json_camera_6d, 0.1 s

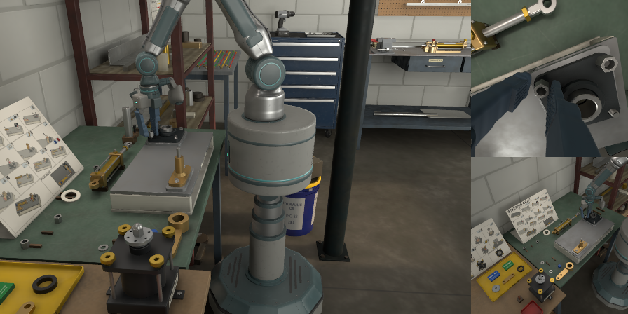R -300 -92 1441, 1 91 41, 68 -30 66, 28. Base. Camera 1441, 0 -91 -41
{"arm": {"position": [-0.300, -0.092, 1.441], "rotation": [-0.731, -0.274, 0.625, 0.683, -0.303, 0.665], "gripper": 0.028}, "base": [0.000, 0.000, 0.000]}

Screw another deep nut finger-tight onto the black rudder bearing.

{"arm": {"position": [-0.303, -0.091, 1.441], "rotation": [-0.857, -0.205, 0.474, 0.516, -0.356, 0.779], "gripper": 0.000}, "base": [0.000, 0.000, 0.000]}
